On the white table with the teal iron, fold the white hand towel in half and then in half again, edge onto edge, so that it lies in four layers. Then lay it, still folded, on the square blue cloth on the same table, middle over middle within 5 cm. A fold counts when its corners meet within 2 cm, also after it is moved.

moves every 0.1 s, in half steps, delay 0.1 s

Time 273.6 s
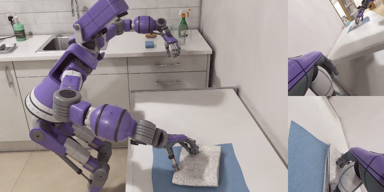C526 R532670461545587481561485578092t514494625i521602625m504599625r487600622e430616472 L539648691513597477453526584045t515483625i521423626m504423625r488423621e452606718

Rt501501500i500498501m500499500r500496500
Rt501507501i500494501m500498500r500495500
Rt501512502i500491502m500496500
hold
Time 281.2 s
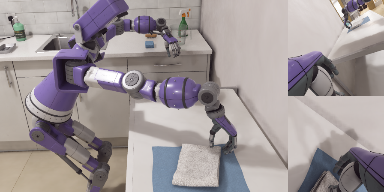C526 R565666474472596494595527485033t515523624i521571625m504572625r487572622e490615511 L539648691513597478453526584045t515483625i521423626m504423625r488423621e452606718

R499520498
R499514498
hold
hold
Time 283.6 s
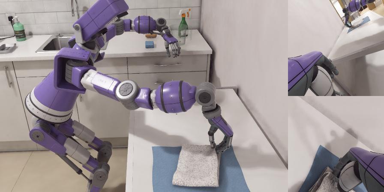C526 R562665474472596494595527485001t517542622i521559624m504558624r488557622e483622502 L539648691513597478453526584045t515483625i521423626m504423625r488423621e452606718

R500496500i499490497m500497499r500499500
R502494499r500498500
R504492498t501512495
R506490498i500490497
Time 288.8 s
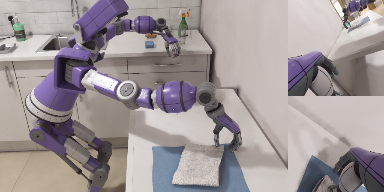C526 R571662474486599492598512484032t515523624i521571626m504571625r488571622e484622503 L539648691513597478453526584045t515483625i521423626m504423625r488423621e452606718

R494452502
R491446504
R485438511500500496500t500499500e478488472
R474434515499500492500e462498455
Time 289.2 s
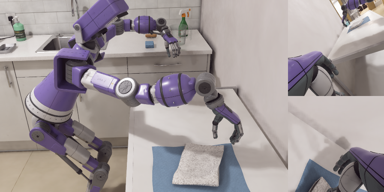C526 R569651475488599491598511484045t515517624i521576626m504577625r487577622e482619500 L539648691512597477453526584045t515483625i521423626m504423625r488423621e452606718

R466432518498500490500
R467436520499500492500
R475448517500500494500
R483462511500500496500
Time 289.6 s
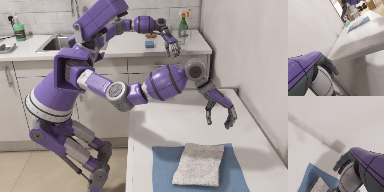C526 R563638478494599490599504484045t515517624i521576626m504577625r487577622e475619492 L539648691513597477453526584045t515483625i521423626m504423625r488423621e452606718

R492480506
hold
R501500502
hold
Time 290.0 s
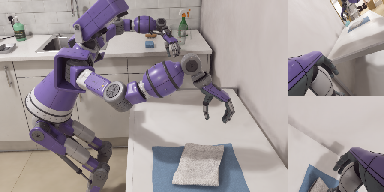C526 R562636479495599490599503484045t515517624i521576626m504577625r487577622e474619492 L539648691513597478453526584045t515483625i521423626m504423625r488423621e452606718

hold
hold
hold
hold
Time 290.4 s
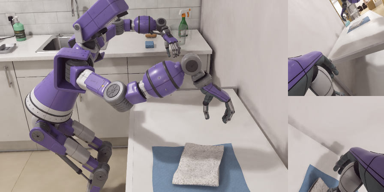C526 R562636479495599490599504484045t515517624i521576626m504577625r487577622e474619492 L539648691513597478453526584045t515483625i521423626m504423625r488423621e452606718

hold
hold
hold
hold
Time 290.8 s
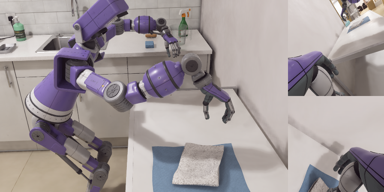C526 R562636479495599490599504484045t515517624i521576626m504577625r487577622e474619492 L539648691513597478453526584045t515483625i521423626m504423625r488423621e452606718

hold
hold
hold
hold
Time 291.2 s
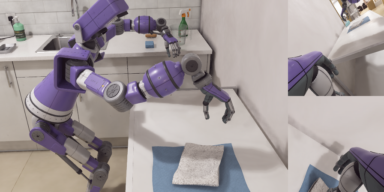C526 R562636479495599490599504484045t515517624i521576626m504577625r487577622e474619492 L539648691513597478453526584045t515483625i521423626m504423625r488423621e452606718

done
